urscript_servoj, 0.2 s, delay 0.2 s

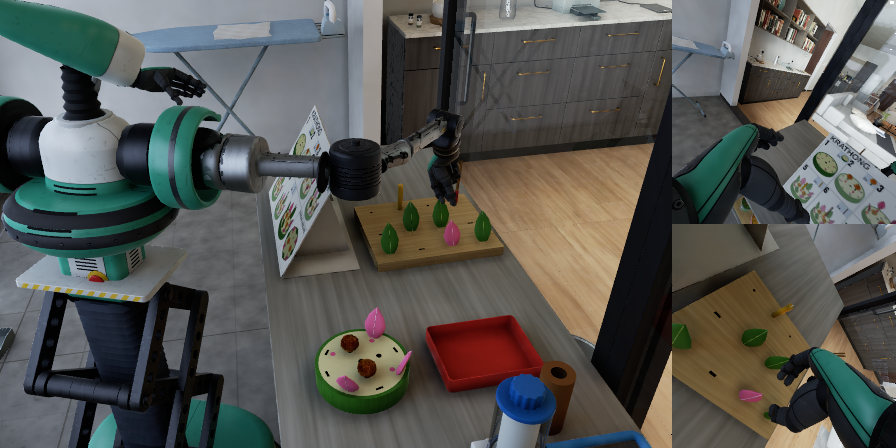R joints 97 94 -96 73 95 -64 -54, 386 -684 135, -20 -38 -90, 86 37 -35, 36, tips 15 21 125, 23 72 126, 7 72 125, -10 40 66, -22 39 59. L joints 43 21 -17 115 61 -77 59, 502 8 325, -12 -85 -51, -99 13 2, 96, tips 15 12 123, 21 -106 124, 4 -106 125, -13 -107 122, -28 -104 102. Torso joints 259. Base. Camera -884 -683 867, 82 18 -54, 20 -98 -3
servoj([1.6951, 1.6434, -1.6674, 1.2682, 1.6586, -1.1239, -0.9356]) # right
rq_move(159) # right
set_thumb([0.015, 0.021, 0.125]) # right
set_index([0.023, 0.072, 0.126]) # right
set_middle([0.007, 0.072, 0.125]) # right
set_ring([-0.010, 0.040, 0.066]) # right
set_little([-0.022, 0.039, 0.059]) # right
servoj([0.7591, 0.3673, -0.2908, 2.0102, 1.0686, -1.3396, 1.0318]) # left
rq_move(0) # left
set_thumb([0.015, 0.012, 0.123]) # left
set_index([0.021, -0.106, 0.124]) # left
set_middle([0.004, -0.106, 0.125]) # left
set_ring([-0.013, -0.107, 0.122]) # left
set_little([-0.028, -0.104, 0.102]) # left
set_torso([0.259])
set_base([0.000, 0.000, 0.0000])

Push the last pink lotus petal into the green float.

servoj([1.6063, 1.6367, -1.7437, 1.2236, 1.7474, -0.9773, -0.9930]) # right
rq_move(205) # right
set_thumb([0.015, 0.031, 0.125]) # right
set_index([0.023, 0.062, 0.126]) # right
set_middle([0.007, 0.063, 0.126]) # right
servoj([0.7587, 0.3678, -0.2903, 2.0115, 1.0687, -1.3398, 1.0323]) # left
set_base([0.000, 0.000, -0.0001])
